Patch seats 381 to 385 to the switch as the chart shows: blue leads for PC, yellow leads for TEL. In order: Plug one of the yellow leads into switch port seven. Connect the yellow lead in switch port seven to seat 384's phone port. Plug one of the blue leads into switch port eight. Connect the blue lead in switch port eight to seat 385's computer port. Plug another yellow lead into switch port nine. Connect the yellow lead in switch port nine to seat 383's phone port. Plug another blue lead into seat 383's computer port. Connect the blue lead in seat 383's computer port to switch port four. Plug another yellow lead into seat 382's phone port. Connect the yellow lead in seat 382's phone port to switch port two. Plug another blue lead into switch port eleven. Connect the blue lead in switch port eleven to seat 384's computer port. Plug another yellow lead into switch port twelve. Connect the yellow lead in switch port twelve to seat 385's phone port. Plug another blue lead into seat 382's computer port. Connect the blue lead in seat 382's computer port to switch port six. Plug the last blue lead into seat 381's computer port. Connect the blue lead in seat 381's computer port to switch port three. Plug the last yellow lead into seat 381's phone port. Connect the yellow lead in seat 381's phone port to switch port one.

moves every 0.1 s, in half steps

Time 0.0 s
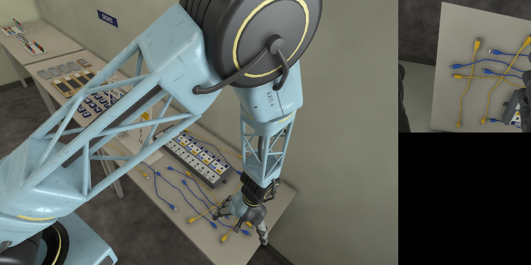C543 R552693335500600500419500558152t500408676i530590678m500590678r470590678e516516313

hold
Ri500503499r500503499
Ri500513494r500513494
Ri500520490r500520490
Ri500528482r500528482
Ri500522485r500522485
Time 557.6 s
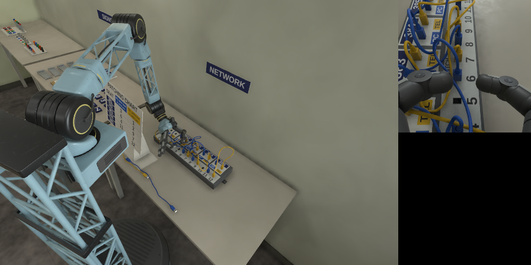C543 R487734472558555440428500431027t500474658i530625657m500524660r470625657e432584497

R450412517
R480398507500502500500
R516398493504506498500
R542406480507512495500
R560418468510518492500
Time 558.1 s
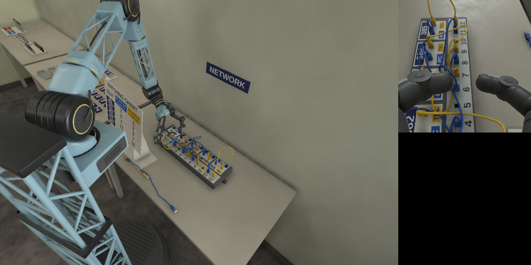C543 R487709471556557439425504435027t500474658i530625657m500524660r470625657e430560490

R574428460513522489500
R581436452514524487500
R581440445514526487500
R578446441514526487500
R577448436514526487500
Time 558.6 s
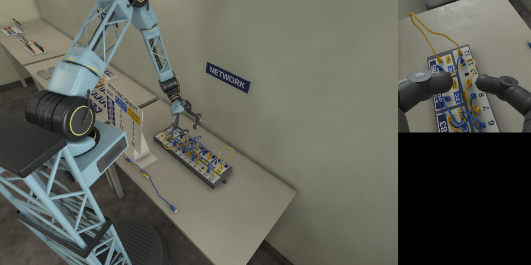C543 R508693457548560435413521455027t500474658i530625657m500524660r470625657e441544479

R575452431514526487500
R572452428515526486500
R568454424515526486500
R565454420515528486500
R560456417515528486500
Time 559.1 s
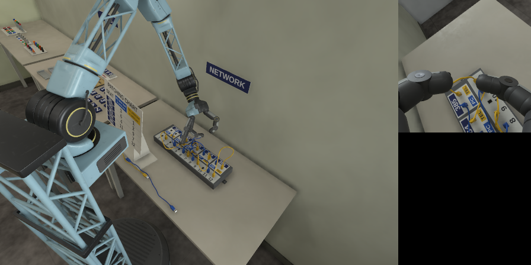C543 R525681437539564433409536481027t500474658i530625657m500524660r470625657e451533467

R558458413515528486500
R549462408516530484500
R543468402516532484500
R533478396518534485500
R525486394522538485500
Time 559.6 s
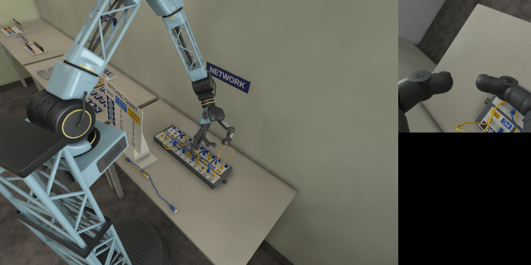C543 R536673411529570434414549515027t500474658i530625657m500524660r470625657e460524453

R511500393525542485500
R498514397528544484500
R482532411529544487500
R471546427529546487500
R458564445530546488500
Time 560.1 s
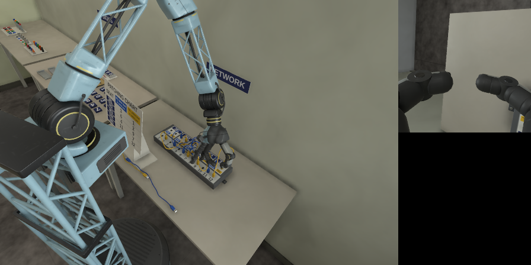C543 R533681388514582445437550559027t500474658i530625657m500524660r470625657e471520440

R449576461531546490500
R440582479530544492500
R436584490527540493500
R432586505526538495500
R431584511525540496500
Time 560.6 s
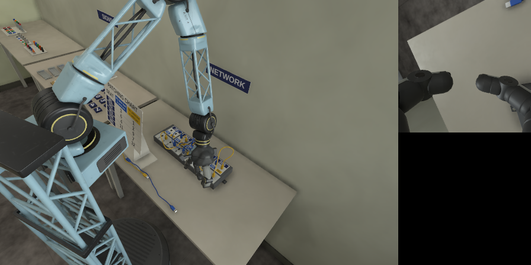C543 R516704385503593464470536588027t500474658i530625657m500524660r470625657e485528434

R431582511524542495500
R429582510524544495500
R428582509522548494500
R428582504523550493500
R432582502521550492500
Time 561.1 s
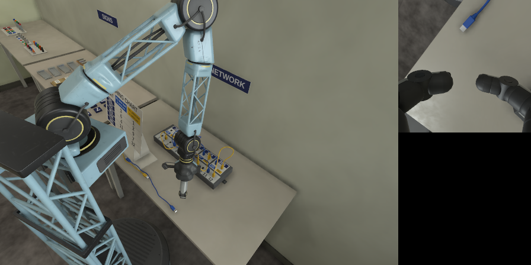C543 R497726388498598482513518597027t500474658i530625657m500524660r470625657e501542427

R433580496521552492500
R438584491521552492500
R444586488521548492500e589610392
R458578492517538494500e571604402
R471560497512526495500e549582424
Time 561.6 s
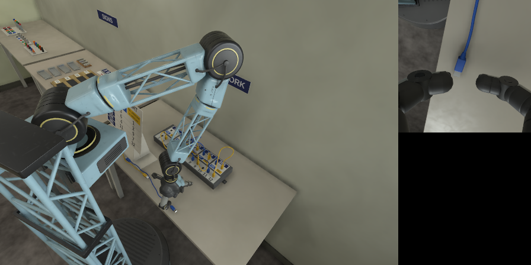C543 R484747386501600498552502585027t500474658i530625657m500524660r470625657e522568407

R484534500e526548460
R494512499503504499500e509518484
hold
hold
R505514496500508500500
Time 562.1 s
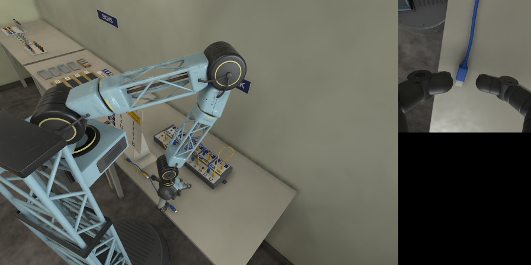C543 R482750386502600499556500583027t500474658i530625657m500524660r470625657e525574402

R508530493500518500500
R510544492502526501500
R507548495502526501500
R504540498500516500500
R503524499
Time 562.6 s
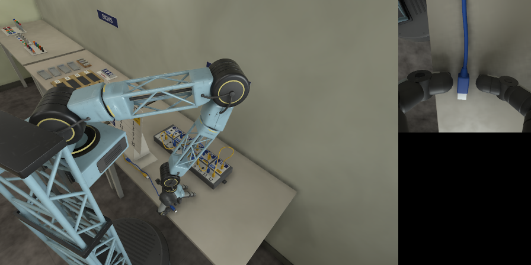C543 R484760385501600499570500572027t500474658i530625657m500524660r470625657e529584396

R500510500
hold
R501504498
R501504498500500500500
Rt500501501m500499501
Rt500505501m500496501
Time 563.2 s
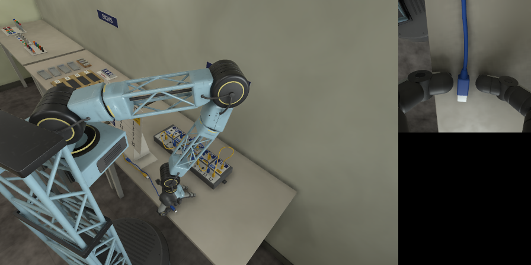C543 R484761385501600499570500572026t500474657i530625657m500523659r470625657e529585396

R501502498
Rm500496501
R500502500t500503500m500495500
Rt500503500m500495500
Rm500495500
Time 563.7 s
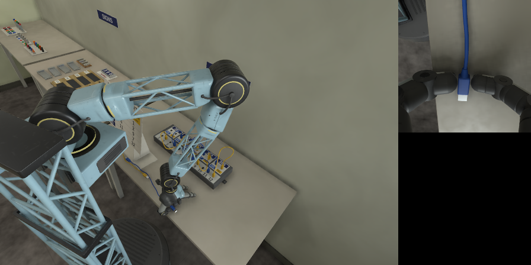C543 R484761384501600499570500572014t500480657i530625657m500517660r470625657e529585396

Rt500503500m500495500
Rt500499500i500499501m500500499r500499501
Ri500497502r500497502
Ri500497503m500501500r500497503
Ri500497503r500497503
hold
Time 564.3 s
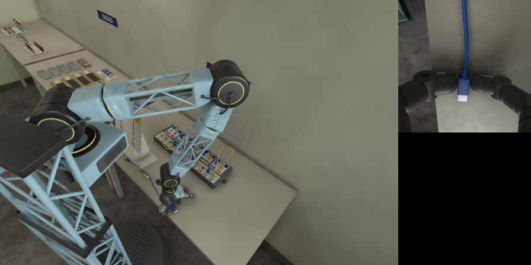C543 R484761385501600499570500572013t500480657i530622659m500516659r470622659e529585396

Ri500499500m500499501
Rr500500499
hold
Rm500499500r500500499
Rr500500501
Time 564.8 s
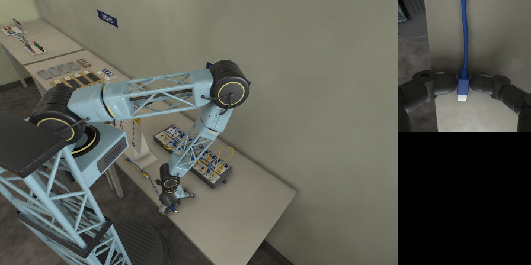C543 R484761385501600500570499572013t500479657i530619662m500515660r470621660e529585395

hold
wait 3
Rr500501499
hold
hold
R500502500496500495500r500499500
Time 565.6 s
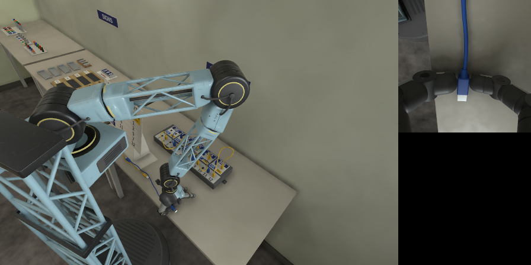C543 R485761385502600500570499571013t500479657i530619662m500515660r470621660e529585395

R500502500490500489500
R500502500483500481500
R498502499478502474500
R498502499475502471500t500500501e461552642
R497502501473502470500
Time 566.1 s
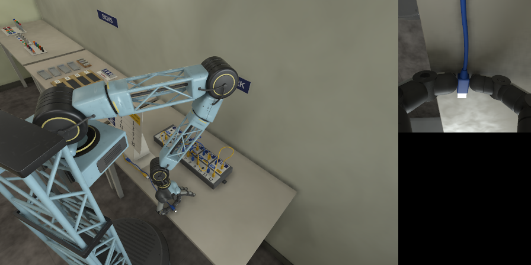C543 R485760384522597485570495571013t500480657i530619662m500515660r470620660e525593419

R500504500473504468500
R500504500471504467500
R500506500470504464500
R502506501470504464500e414578628
R503506499472504469500
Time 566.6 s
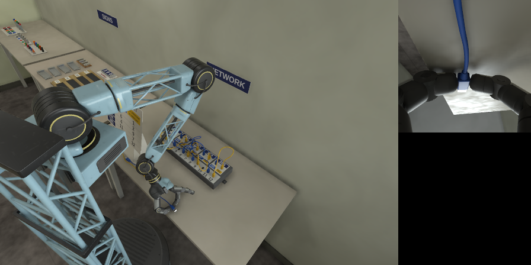C543 R485759384548580464570489570012t500480657i530620661m500516660r470620660e508610452

R504508498476504477500t500500501
R502508497486502487500
hold
hold
R503506499
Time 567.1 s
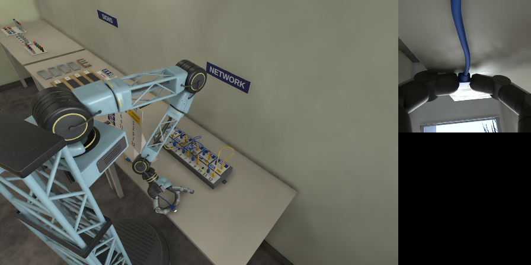C543 R485759384554573459570487570012t500481656i530621660m500516660r470620660e500617461

hold
hold
hold
R504506498
hold
hold
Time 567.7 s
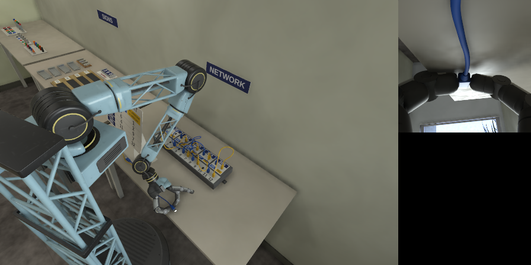C543 R485759384554573459570487570012t500481656i530621660m500516660r470620660e500617461

hold
hold
hold
hold
hold
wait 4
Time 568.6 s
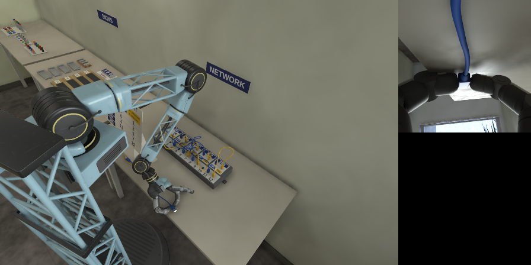C543 R485759384554573459570487570012t500481656i530621660m500516660r470620660e500617461

hold
hold
hold
hold
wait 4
R504510498
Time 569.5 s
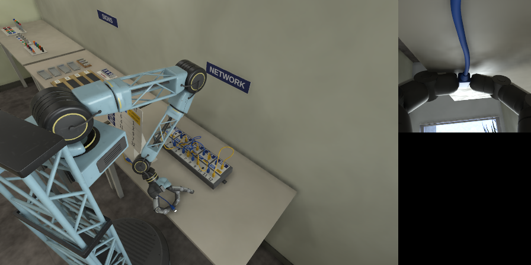C543 R485759384554573459570487570012t500481656i530621660m500516660r470620660e500617461

R504512498t500502500i500501500m500493496r500499501
Rt500507498i500498502m500485492r500497503
Rt500512495i500494505m500477486r500495504
Rt500513494i500492507m500476485r500492506
R503510502i500491507r500492506
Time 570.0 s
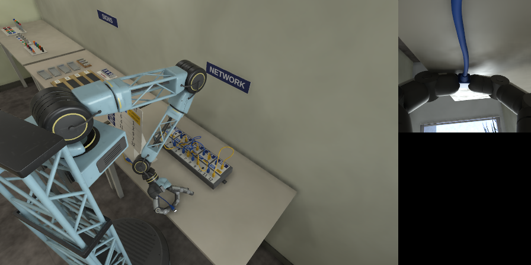C543 R485759383554573459570488570008t500482655i530622659m500514659r470614665e500617461

Rt500514494i500490508r500492505
Ri500488509r500492505
Ri500488509r500492505
Ri500488509r500492505
R502506497m500476485r500492504
